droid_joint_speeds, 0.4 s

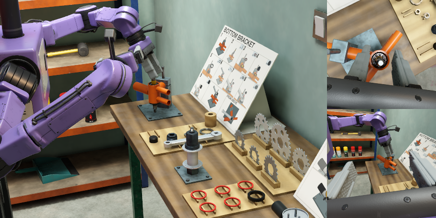R joints 145 111 62 116 9 -92 132, 363 -306 1215, 16 99 -7, 95 -13 29, 94. L joints 93 48 99 119 49 94 17, 501 89 1030, 42 -22 -88, -47 -88 -1, 40. Torso joints 727. Camera 288 -1708 1645, 12 92 -38, 99 -15 -4

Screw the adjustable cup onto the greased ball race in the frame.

[0.00, 0.00, 0.00, 0.00, 0.00, 0.00, 0.00, 0.00, 0.18, -0.04, 0.06, -0.10, 0.14, 0.15, -0.11, 0.58, 0.000]
